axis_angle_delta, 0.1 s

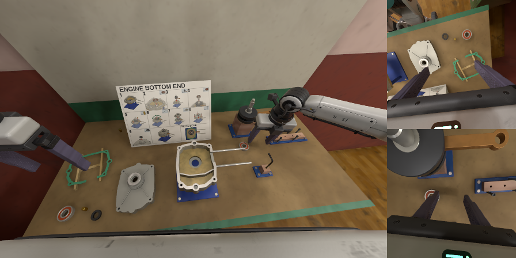R 482 -316 47, 10 -1 -99, -12 -99 0, 70. L 298 360 219, 0 0 -100, 0 100 0, 128. Base. Camera 146 -2 551, 63 -1 -77, -2 -100 0

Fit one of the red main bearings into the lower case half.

right position: 0.0 0.0 0.0
base: 0.0 0.0 0.0
